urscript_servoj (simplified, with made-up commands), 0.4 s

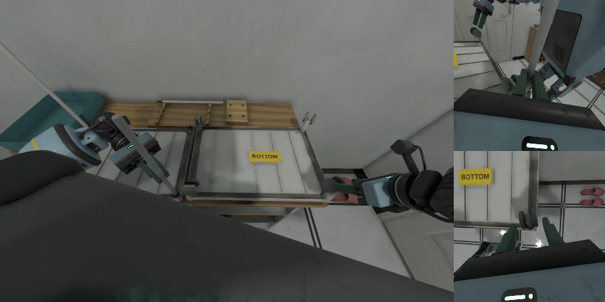R joints 83 71 -67 137 -116 70 36, 422 -248 128, 41 23 -88, 50 -87 0, 52. L joints 20 65 -9 118 -39 83 -86, 282 235 168, -36 -91 -20, -93 37 0, 12. Torso joints 441. Base. Head 17 54. Camera 164 21 523, 56 17 -81, 29 -96 0
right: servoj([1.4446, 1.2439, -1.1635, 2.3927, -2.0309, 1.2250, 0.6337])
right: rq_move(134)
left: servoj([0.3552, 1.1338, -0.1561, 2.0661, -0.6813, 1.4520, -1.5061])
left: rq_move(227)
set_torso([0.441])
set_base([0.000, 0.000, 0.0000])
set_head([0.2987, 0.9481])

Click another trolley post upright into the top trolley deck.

right: servoj([1.4464, 1.2387, -1.1634, 2.3889, -2.0303, 1.2286, 0.6334])
left: servoj([0.3504, 1.1033, -0.1874, 2.0281, -0.7206, 1.4670, -1.5416])
left: rq_move(255)
set_head([0.2973, 0.9481])
